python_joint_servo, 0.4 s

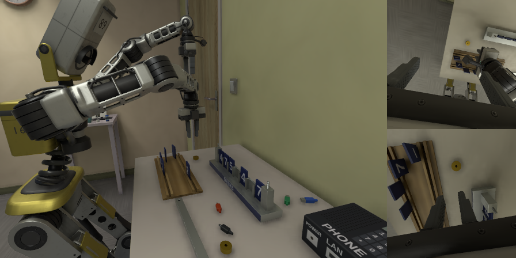R joints 108 -6 -112 64 -62 78 -33, 478 70 140, 0 0 -100, 99 11 0, 25. L joints 137 18 -127 48 -45 108 -158, 509 211 411, 0 0 -100, 0 -100 0, 110. Torso joints 360. Base. Camera 278 -754 392, 23 94 -26, 97 -25 -4
right.servo_j([1.893, -0.099, -1.960, 1.114, -1.091, 1.356, -0.581])
right.gripper.move(0.025)
left.servo_j([2.399, 0.312, -2.217, 0.832, -0.788, 1.880, -2.759])
left.gripper.move(0.110)
torso.move(0.360)
base.move(0.000, 0.000, 0.000)

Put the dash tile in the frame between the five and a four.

right.servo_j([1.898, -0.263, -1.918, 1.163, -1.088, 1.321, -0.418])
left.servo_j([2.398, 0.310, -2.217, 0.830, -0.788, 1.880, -2.760])
